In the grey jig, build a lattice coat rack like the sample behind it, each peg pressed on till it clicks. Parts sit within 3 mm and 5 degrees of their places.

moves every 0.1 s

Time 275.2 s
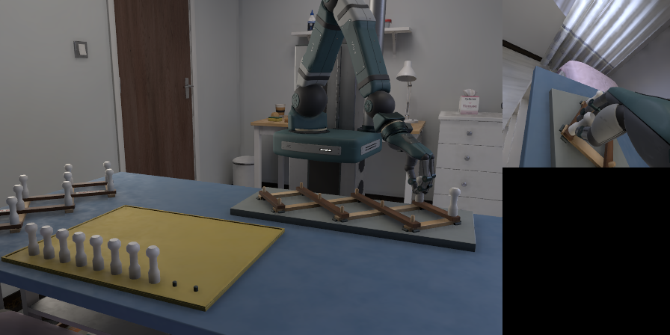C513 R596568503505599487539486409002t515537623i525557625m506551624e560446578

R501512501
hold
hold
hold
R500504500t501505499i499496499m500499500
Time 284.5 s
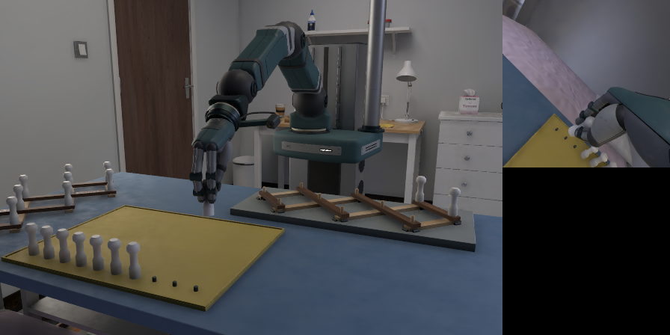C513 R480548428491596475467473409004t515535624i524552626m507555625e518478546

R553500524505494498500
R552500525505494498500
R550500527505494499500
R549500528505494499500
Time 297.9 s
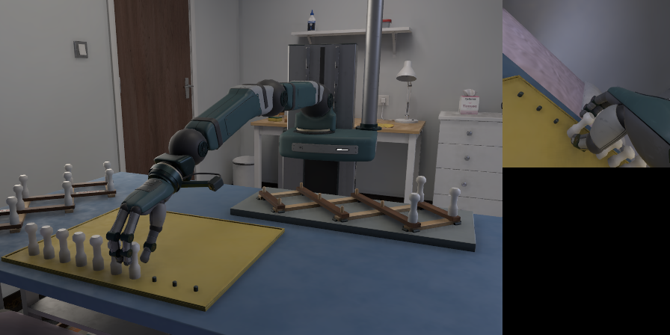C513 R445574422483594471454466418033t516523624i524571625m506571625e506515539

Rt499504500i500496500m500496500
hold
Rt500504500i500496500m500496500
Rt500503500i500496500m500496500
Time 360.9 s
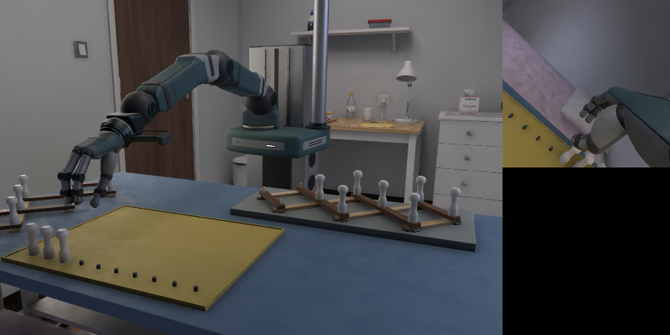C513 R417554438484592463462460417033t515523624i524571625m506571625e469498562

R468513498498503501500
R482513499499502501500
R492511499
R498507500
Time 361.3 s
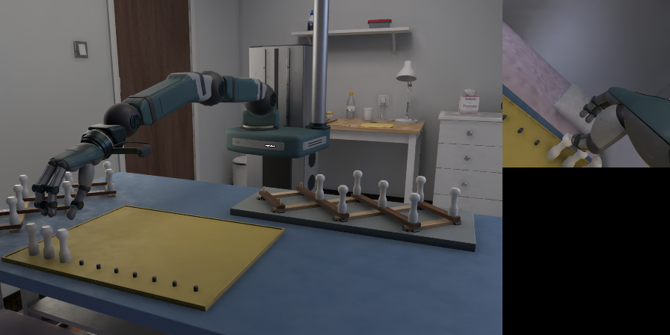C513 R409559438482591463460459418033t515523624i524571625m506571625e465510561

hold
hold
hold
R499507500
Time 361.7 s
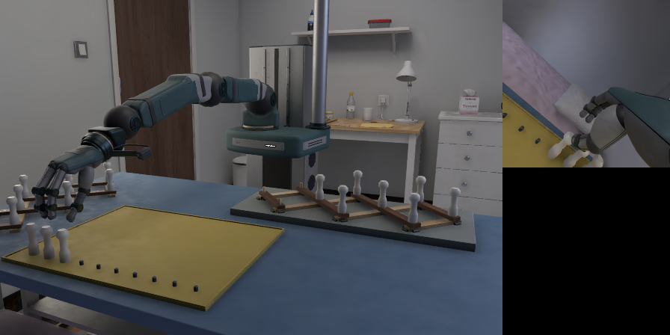C513 R409560438482591463460459418033t515523624i524571625m506571625e465510561

R499515500501500499500
R500522500
R501523501
R501520502
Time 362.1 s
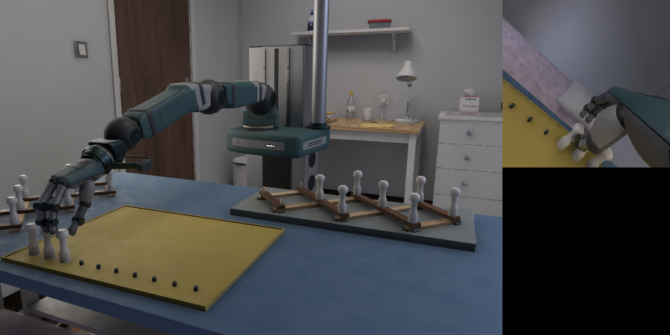C513 R409568438482592464459460418033t515523624i524571625m506571625e465516560

R501517502
R500513502
R500509501
R500504501
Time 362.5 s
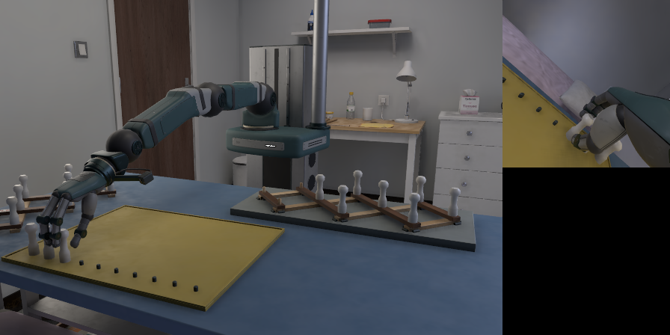C513 R409574438482592464459460418033t515523624i524571625m506571625e465518560

hold
hold
Rt500504501i500495500m500495500
hold
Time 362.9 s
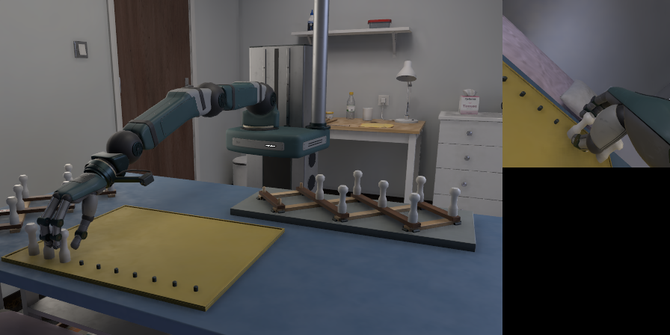C513 R409574439482592464459460418032t515523624i524570625m506570625e465517560

Rt500504500i500495500m500495500
Rt500506500i500495500m500495500
Ri500495500m501495500
Rt500505500i500494500m501495500
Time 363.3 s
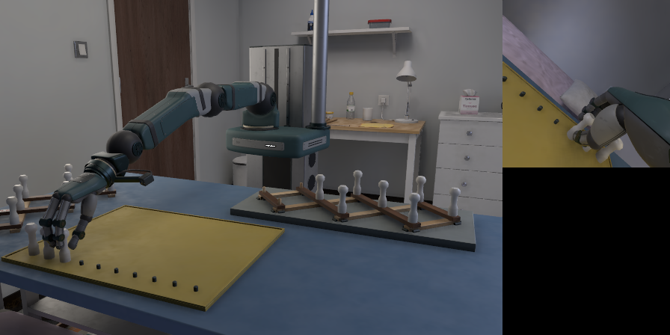C513 R409574439482592464459460418018t515530625i524563626m506563625e465517560

Rt500505500i500494500m500495500
Rt500505500i500494500m500495500
Rt500505500i500494500m500495500
Rt500501500m500494500
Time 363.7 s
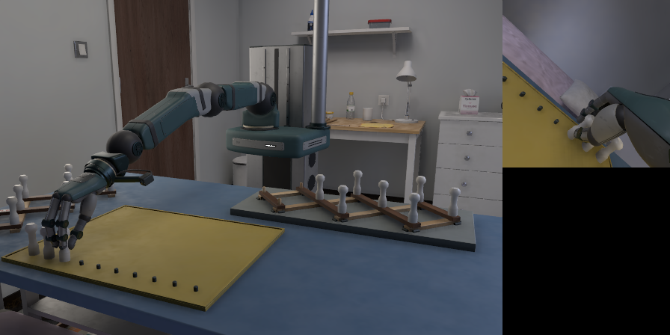C513 R409574439482592464459460418009t515534625i524557626m507557626e465517560

Rt500504499i499498499m500499499
Rt501510497i499497498m499498498
Rt501516495i499496498m499496497
Ri499495498m499494497
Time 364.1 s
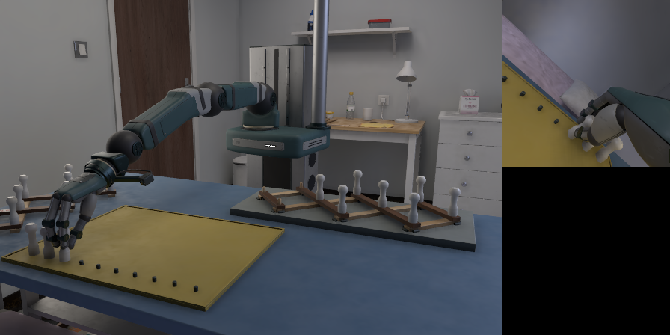C513 R409574439482592464459460418006t515535625i524555625m506556625e465517560

R500499500i499494498
R500494499
R500487500
R500482500m500493497
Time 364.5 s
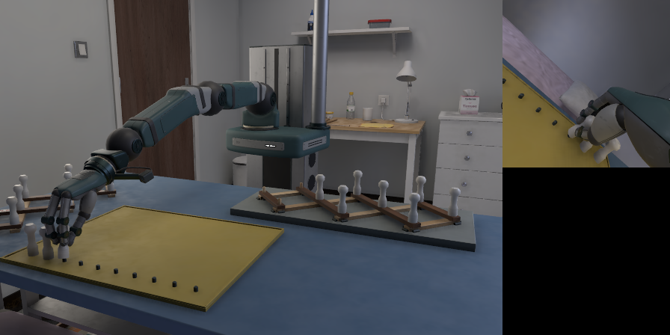C513 R409571438482591464459460418004t515536624i524553625m506556625e465515560

R500479501
R501471500
R505465501501499500500
R517462504501498500500
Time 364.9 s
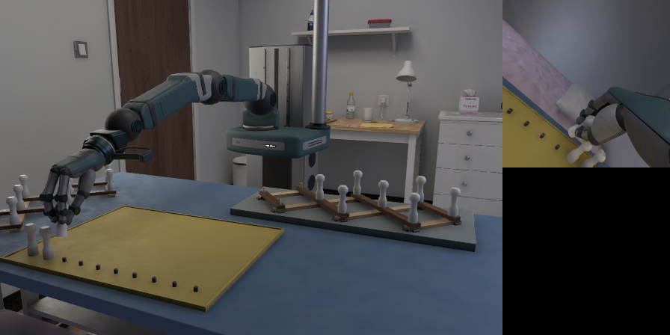C513 R410560439482592464460460418004t515536624i524553625m506556625e465507561

R531465508502497499500
R543473511502495499500
R550485514502494499500
R553494516502494499500
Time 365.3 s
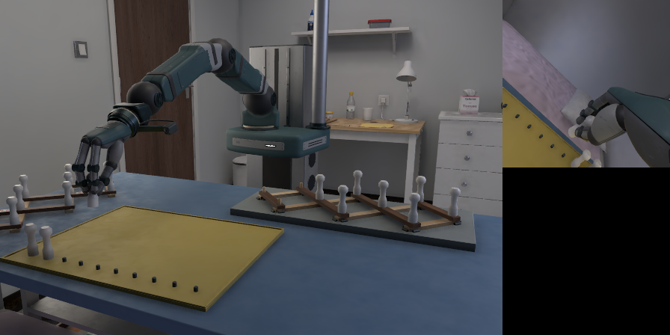C513 R426549443485592465465462415004t515536624i524553625m506556625e473485565

R554498518503494499500
R554500520503494499500
R553501521503494499500
R553501523503494499500
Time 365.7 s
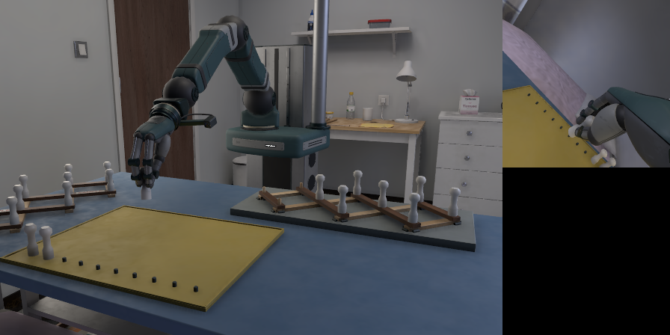C513 R448548451489594466472465411004t515536624i524553625m506556625e482470571

R553501524504493499500
R551500526504493499500
R549500527503494499500
R549500529503494499500
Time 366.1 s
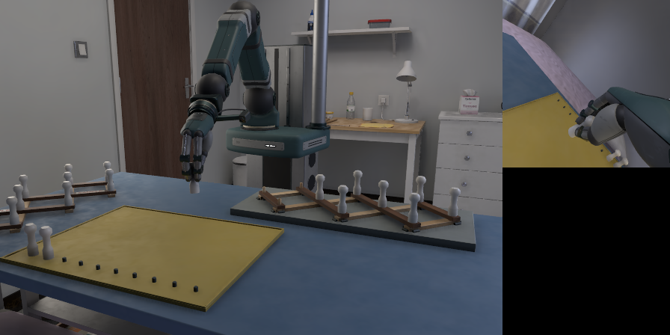C513 R469548463493595469481468407004t515536624i524553625m506556625e490460579

R548501531504493499500
R547500533504493499500
R546500535503493499500
R544500536503493499500
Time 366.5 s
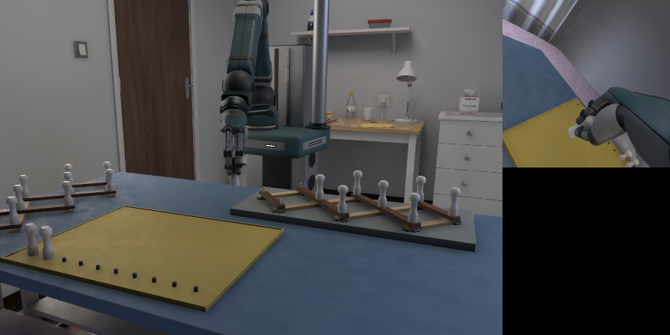C513 R488548477497596472490472404004t515536624i524553625m506556625e497451588

R543501538504493499500
R541500540504493499500
R540500541503493500500t501513495i499497499
R538500543503492500500
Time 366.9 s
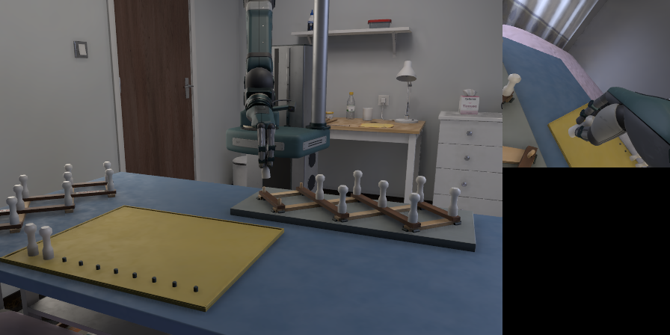C513 R505548494500597476499476403004t515536624i524553625m506556625e502445599

R536500544504492500500
R534500546504492500500
R532500547504493500500
R529501548504493500500
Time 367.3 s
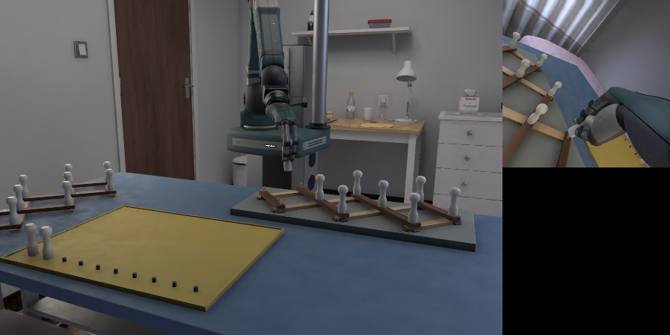C513 R518548513502598481510481402004t515536624i524554625m506556625e505440613

R527503548504492500500
R523510544504493500500
R517516536503494500500
R511521523
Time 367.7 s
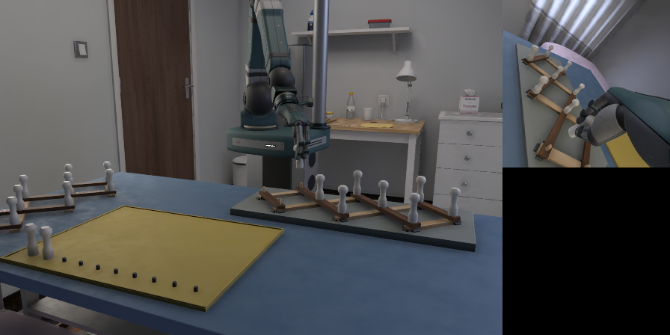C513 R527552532503599485520485403004t515536624i524554625m506556625e505437623

R507522512501498500500
R504518505
R502512501501500500500
R501506500
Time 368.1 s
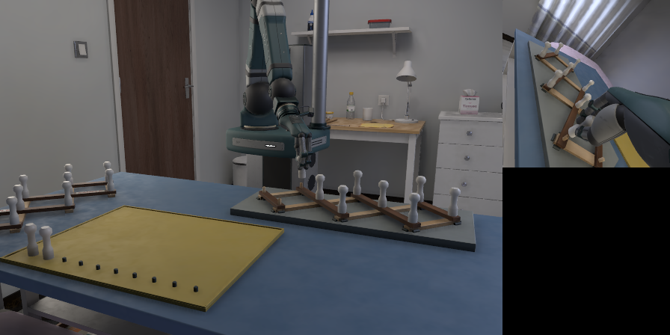C513 R529560535503599486522486403004t515536624i524554625m506556625e507439617

hold
R500500500
hold
hold
R499505501
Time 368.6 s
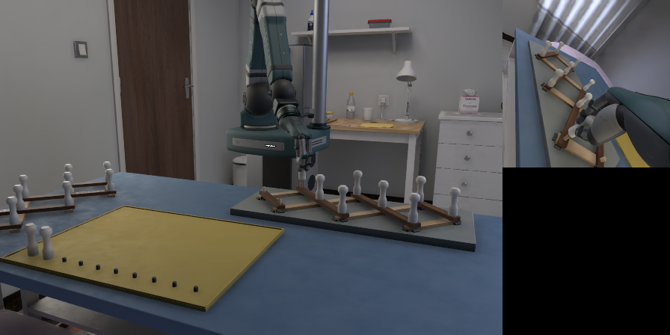C513 R529560535503599486522486403004t515536624i524554625m506556625e507439617

R498509501
R498508500
R499504499
R500502500
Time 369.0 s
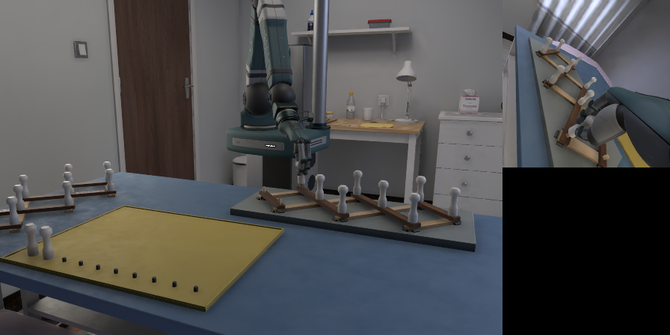C513 R528563535503599486521486403004t515536624i524554625m506556625e507440614

R501502500
R501502501
hold
R499501501
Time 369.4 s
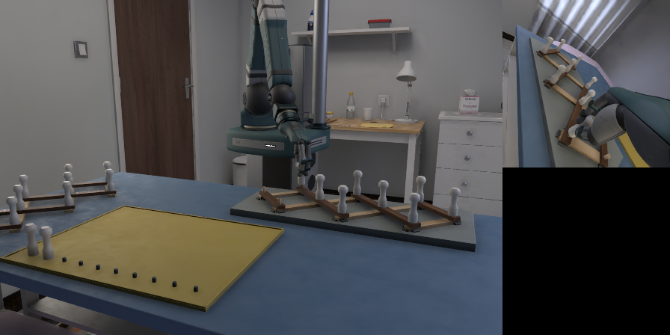C513 R529564535503599486521486403004t515536624i524554625m506556625e507440613

R499502501t500509497i499498499m500495497
R500502501
R501503500
R501503500
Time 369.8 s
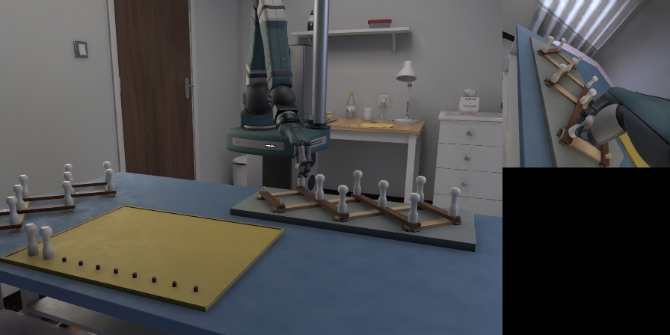C513 R529565535503599486521486403004t515536624i524554625m506557625e508440612

R501503501
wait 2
R500500500500500500500
hold
R500501500
R500503500
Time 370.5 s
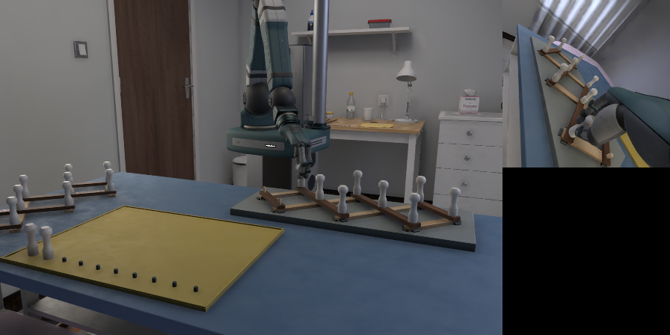C513 R529566536503599486522486403004t515536624i524554625m506557625e508440611

R500505500
R500506500
R500507500
R500509500t500511497i499496499m500494498
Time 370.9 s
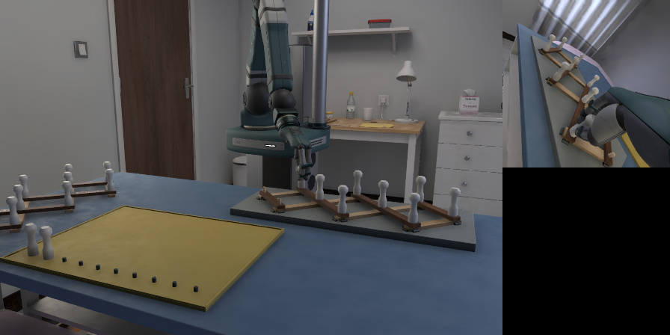C513 R529567535503599486522486403004t515537624i524555625m506556624e508441609

R500510500t500511497i499495499
R500511500t500512496i499494498
R500511500t501512496
hold
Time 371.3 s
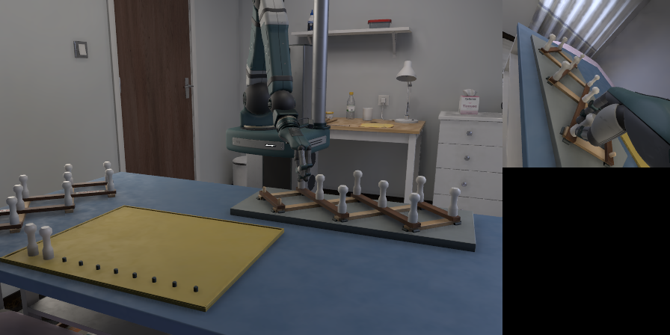C513 R529568535503599485522485404004t516537624i524554625m506557625e509441608

hold
R500504500501500500500t500506498i499497499m500496499
R500499500500500500500t500499500i500501500m500499500
R501498499t500497500i500502500m500502500
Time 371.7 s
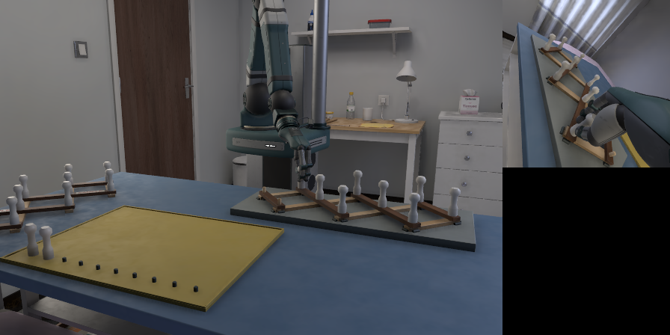C513 R529567536503599485522485403005t516536624i524555625m506557625e508441609

Rt500496500i500504500m500505500
Rt500488501i501514500m500513500
R500500500t499486500i500514500
Rt499491500i499510500
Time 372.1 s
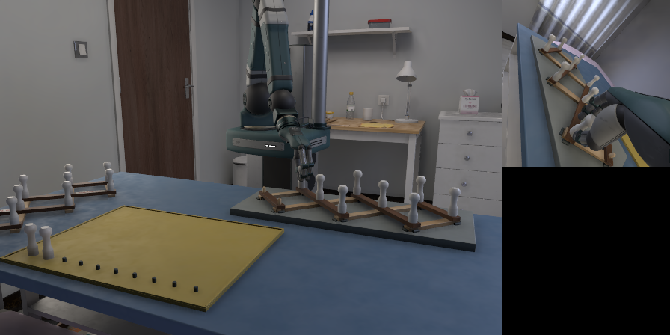C513 R529567535503599485522485404027t515526624i525567625m506568625e508441609

Rt500497500
hold
R500498500
R500488500
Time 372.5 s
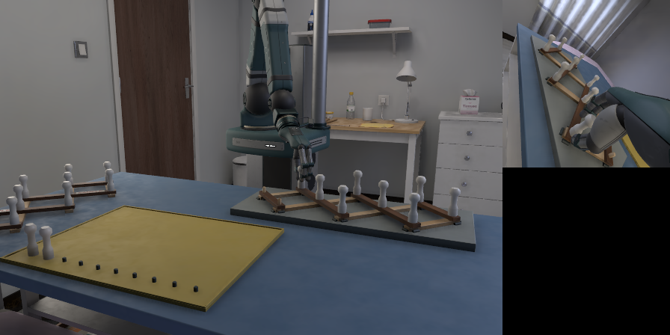C513 R529567535503599485522485404033t515523624i524570625m506571625e508441609

R499476499
R496468492499501500500
R492468481499503500500
R486478465498506499500
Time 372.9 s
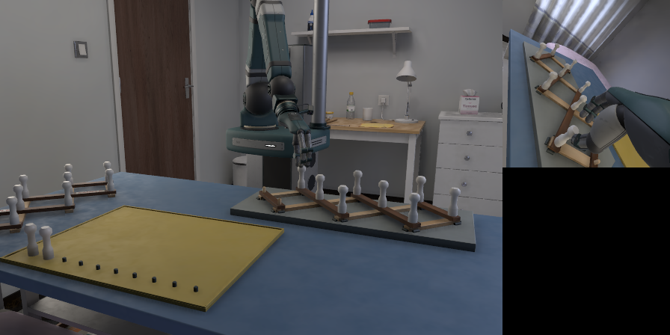C513 R527555532503599484520484403033t515523624i524570625m506571625e506438619

R479490454497507499500
R474498450497508500500
R470500450497508500500
R467500452496508500500
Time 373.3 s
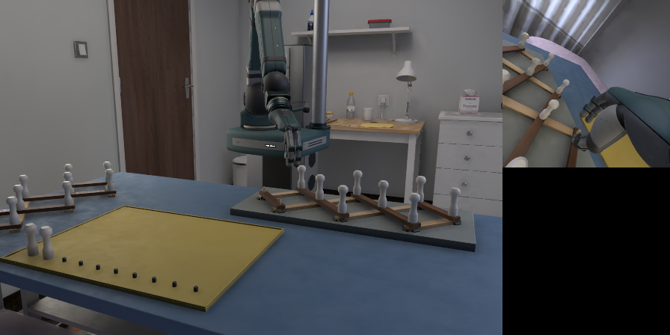C513 R518553512502598481509480402033t515523624i524570625m506571625e505441608

R464500453496508500500
R462501455496508500500
R460501457496508500500
R458501458496508501500
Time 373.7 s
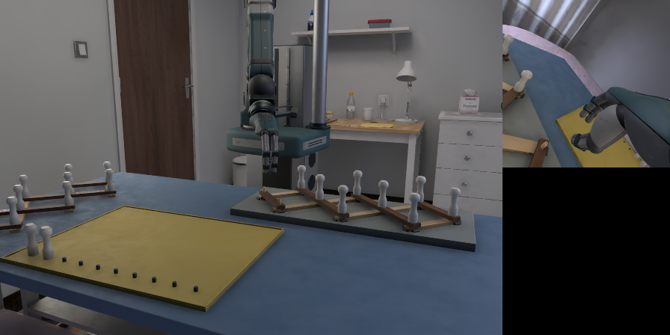C513 R503553493500597476497476403033t515523624i524570625m506571625e501447596

R456500460496507501500
R455500462496507501500
R454500464496507501500
R452501466497508500500
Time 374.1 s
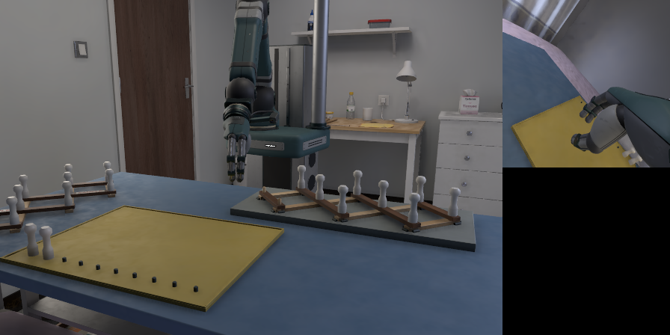C513 R485553476496596472488471405033t515523624i524570625m506571625e496453586

R451501467497508500500
R449501469496507501500
R448500471496507502500
R448500474497507501500
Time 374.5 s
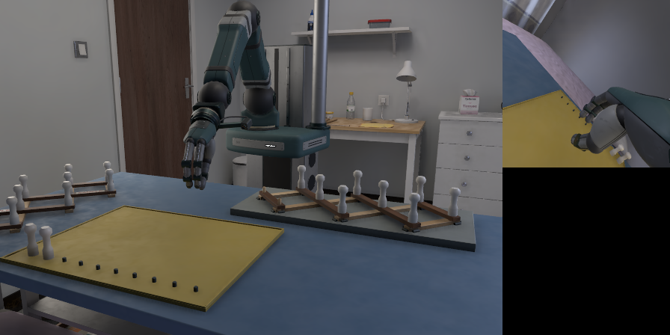C513 R465553463493595468478467408033t515523624i524570625m506571625e488462577

R447501475497507501500
R446501477497507501500
R445501479497507501500
R445501481497507502500
